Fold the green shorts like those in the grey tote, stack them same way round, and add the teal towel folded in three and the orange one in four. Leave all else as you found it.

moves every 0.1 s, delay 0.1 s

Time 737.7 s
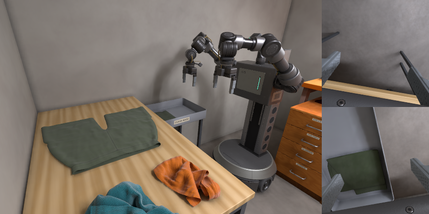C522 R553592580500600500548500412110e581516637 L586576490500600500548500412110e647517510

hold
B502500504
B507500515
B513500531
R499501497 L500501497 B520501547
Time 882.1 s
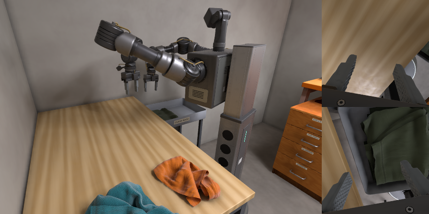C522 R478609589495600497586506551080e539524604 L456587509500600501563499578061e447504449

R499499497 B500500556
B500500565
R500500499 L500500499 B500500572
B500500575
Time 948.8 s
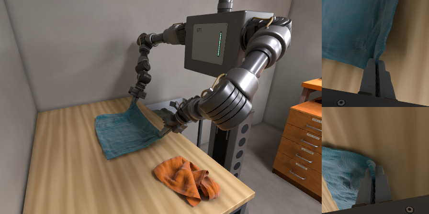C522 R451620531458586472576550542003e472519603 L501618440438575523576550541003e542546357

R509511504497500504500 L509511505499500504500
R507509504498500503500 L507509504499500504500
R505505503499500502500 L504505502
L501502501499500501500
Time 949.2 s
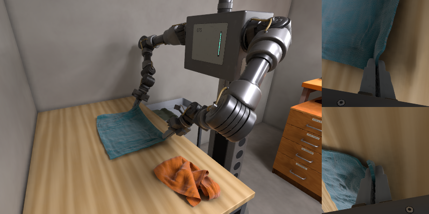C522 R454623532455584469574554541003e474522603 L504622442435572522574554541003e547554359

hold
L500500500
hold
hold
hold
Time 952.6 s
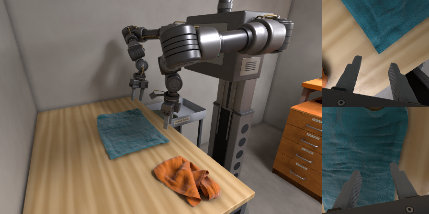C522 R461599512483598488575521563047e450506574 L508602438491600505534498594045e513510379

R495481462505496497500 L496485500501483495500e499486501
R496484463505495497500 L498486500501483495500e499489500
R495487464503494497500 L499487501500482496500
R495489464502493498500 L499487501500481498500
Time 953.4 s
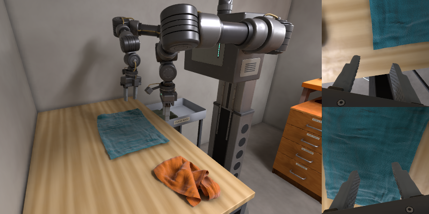C522 R456586481490599494563511577053e442492536 L505591439498600503479496598050e512496382

R496493461501493498500 L500491502500480499500e499492504
R495492460501493499500 L500491502500480499504e500495502
R495492459501492499500 L499490502500480500500e500494502
R496493460501492499500 L499491502500481499500
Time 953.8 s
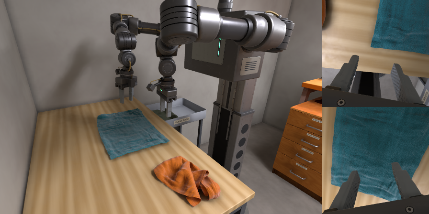C522 R454584465493600495555508583053e443491521 L505587440498600502453497588054e512494383

R495492458501493499500 L499490502500481499500
R495493458501493499503 L500491503499480499500e499487505
R495494456501492499500 L500491503499480499500e499485506
R495494456501492499500 L500492503499480499503
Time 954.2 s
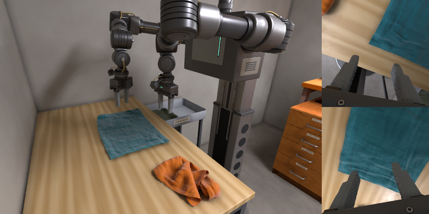C522 R452581448496600497546505589054e447489506 L505583441499600501431498572054e512489385

R495495456501493499500 L500493503500480500500
R495496454501493499500 L500493503500480500500e500490504
R496497453501493499500 L500493503500480499500e500489505
R496497453501492499500 L500494503500480499500
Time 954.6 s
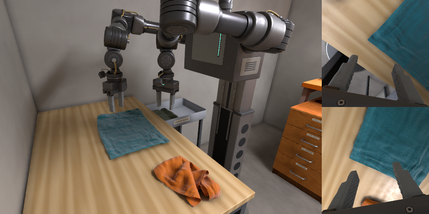C522 R450579430498600498536502593056e454489488 L505581442499600501413499550057e512486387

R495498453501492499500 L501494504500480499500
R495499456501493499503 L501495504499482499500
R497499472 L501497502500489499500
R498499490 L500499501500496500500
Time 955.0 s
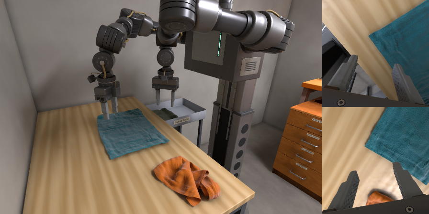C522 R449579415500600500528500596059e465491473 L505579443500600500404500529057e511485388

R498500500
hold
L500500501
hold
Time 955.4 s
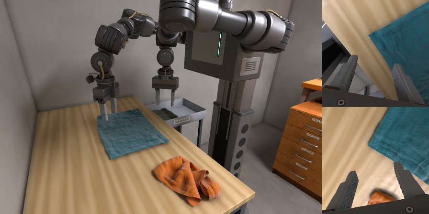C522 R448579414500600500528500596059e467492470 L505579443500600500404500528057e511485388

hold
hold
hold
hold
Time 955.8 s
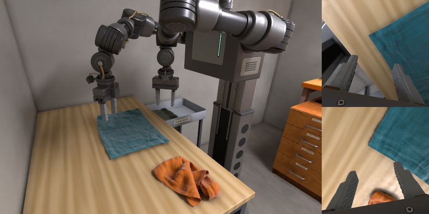C522 R448579414500600500528500596059e467492470 L505579443500600500404500528057e511485388

hold
hold
R500500500
hold
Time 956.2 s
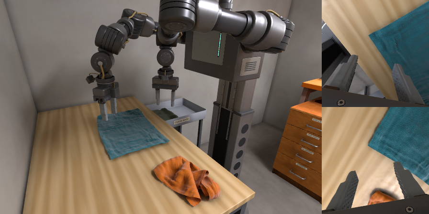C522 R448579414500600500528500596059e467492470 L505579443500600500404500528057e511485388

hold
R500501501
R500505500e500502500 L500505500e500504500
R500512500e500510500 L500512500e500512500
R501520500e500519500 L500521500e500520500
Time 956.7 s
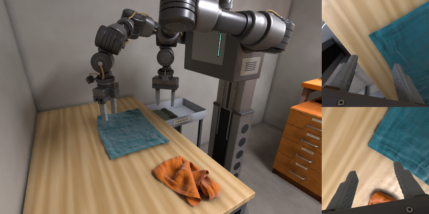C522 R448580414500600500528501596059e467493470 L505580443500600500404500528057e511487388

R500527500e500526500 L500527500e500526500
R499530500e500528499 L500529500e499528500
R500524500e500523500 L500524500e500524500
R501523500e500523500 L500523500e500523500
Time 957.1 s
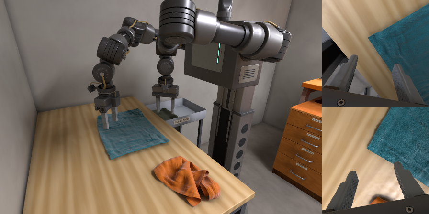C522 R448591414500600500528500596059e467504470 L505591443500600500404500528057e511498388

R501522500e500523500 L501523500e500524500
R500522500e500523500 L501522500e500523500
R499521500e500521500 L500521500e500521500
R500518500e500519501 L500518500e501518500
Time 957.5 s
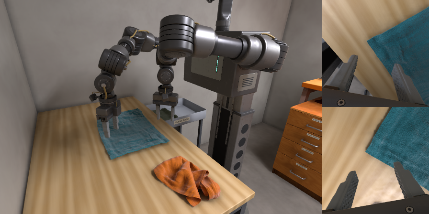C522 R448600414500600500528500596059e467513470 L505600443500600500404500528057e511507388

R501511500e500514501 L500511500e501513500
Re500506501 Le501505499
hold
R500500500
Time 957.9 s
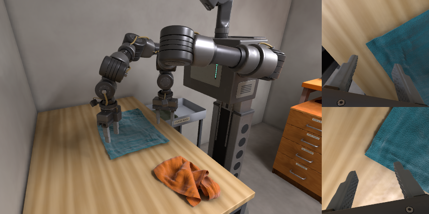C522 R448604414500600500528500596059e467516470 L505603443500600500404500528057e512510388

hold
hold
R500512501 L500512500
R500522501 L499523501
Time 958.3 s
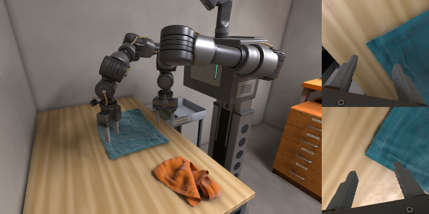C522 R448604414500600500528500596059e467517470 L505604443500600500404500528057e511511388

R499529501 L499529501
R498529499 L498529500
R499529499 L499529500
R500528500500499500500 L500529500
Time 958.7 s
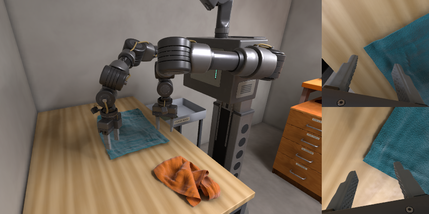C522 R448615414500600500528500596059e468526469 L505615443500600500404500528057e509521389

R500527500 L500529500
R500527500 L499527500
R499518500 L499518500
R499507500
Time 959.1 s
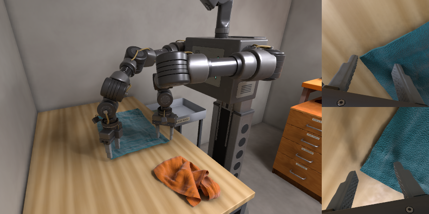C522 R447626414500600500527500596059e470533467 L504626443500600500404500528057e509529390

hold
hold
hold
R500500500
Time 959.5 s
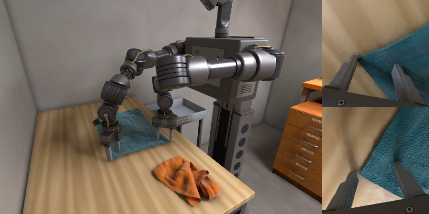C522 R447627414500600500527500596059e470533467 L504627443500600500404500528057e509530390

R500502500 L500502500
R500503500
R500503500 L501503500
R501503500 L500503500
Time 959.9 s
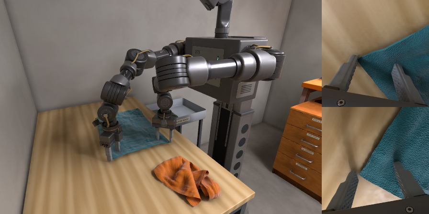C522 R447628414500600500527500596059e470534467 L504627443500600500404500528057e509530390

R501503500500500500497 L500503500
R500504500500500499496 L500503500
R500504500500500499509
R500503500500500500495 L499502500500500500494
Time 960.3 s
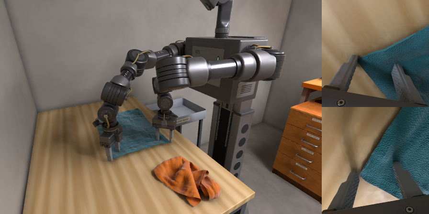C522 R447628414500600500527500596055e470535466 L504628443500600500404500528057e509531390

R501503502 L498502500
R501503503499500500490 L497502501500500499490
R501504504499500500486 L496502501500499499492
R500503503499500500490 L496503501500499499490
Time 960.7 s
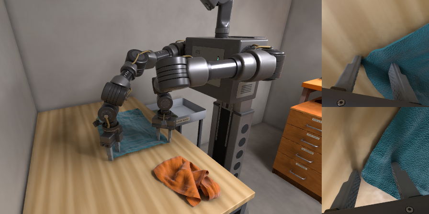C522 R448628415500600501527499596046e469534467 L504628443500600500404500528046e509531390

R500503503 L496503501
R500504503500500500493 L497502500500500500493
R500503504 L496502501
R500503503499500500492 L497502501500500499492
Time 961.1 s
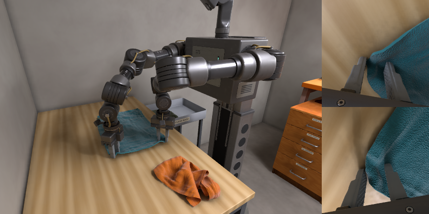C522 R448628416500600500527500596029e467533469 L502628444499600500404499527029e509531391

R500503504 L496503501
R500503503499500500493 L497503501500500499493
R500503504 L496502501
R500503503500500500494 L497502501500501500494
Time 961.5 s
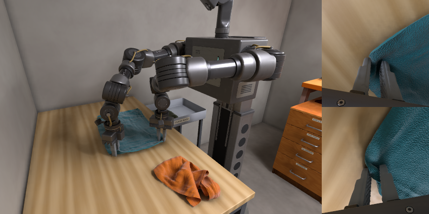C522 R449628418500600500527500596015e465533471 L501628444500600500404500527015e508531391

R500503504 L496503501
R500503504500500500495 L496503502500500500495
R500503504500500500495 L496503502
R500504504 L497502501
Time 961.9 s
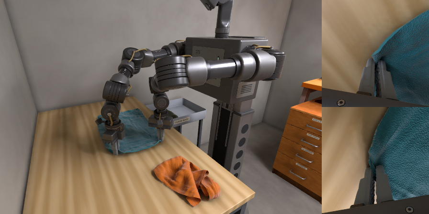C522 R449628419500600500527500596005e464532473 L499628445499600500404499528004e508531392

hold
L499503500
hold
R500503501
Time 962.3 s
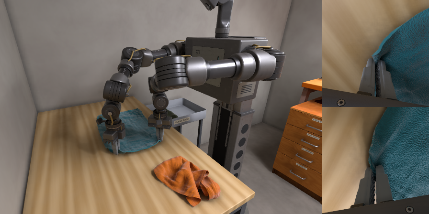C522 R449628419500600500527500596005e464532473 L499628445499600500404500528004e508531392

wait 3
R498496502 L499495503500503499500
R496489504 L499487506500506499500
R495482505500501499500 L499482507500507499500
R495479505 L499479507500507500500
